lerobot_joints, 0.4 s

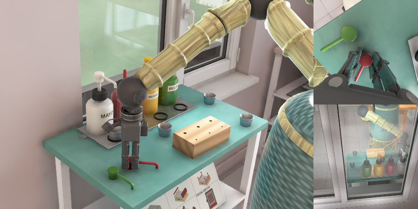R joints 120 5 62 108 -65 -60 31, 572 190 29, 0 0 -100, 85 -53 0, 30. Torso joints 452. Camera -298 719 751, 72 -51 -46, -56 -83 5
{"j1.pos": 120.2, "j2.pos": 4.7, "j3.pos": 62.3, "j4.pos": 107.8, "j5.pos": -65.1, "j6.pos": -59.9, "j7.pos": 31.0, "grip.pos": 27, "t1.pos": 452.2}

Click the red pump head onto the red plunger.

{"j1.pos": 121.4, "j2.pos": 5.6, "j3.pos": 63.2, "j4.pos": 107.5, "j5.pos": -63.6, "j6.pos": -61.2, "j7.pos": 30.2, "grip.pos": 20, "t1.pos": 452.9}
